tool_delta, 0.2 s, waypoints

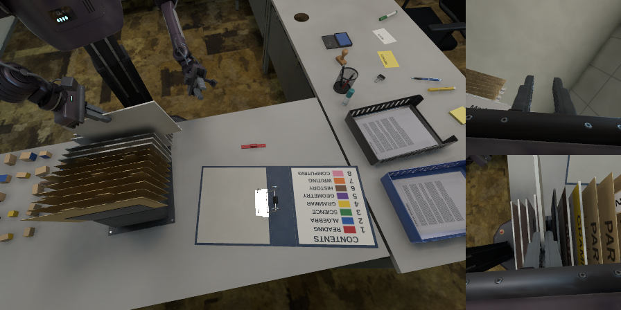R -405 512 398, 41 89 22, 17 16 -97, 4. L -144 592 557, 31 -32 -89, 39 -81 43, 26. Base. Camera 1616, -5 89 46, 100 5 0

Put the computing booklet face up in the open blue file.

R607506483501530503496 L500500500 B500501500
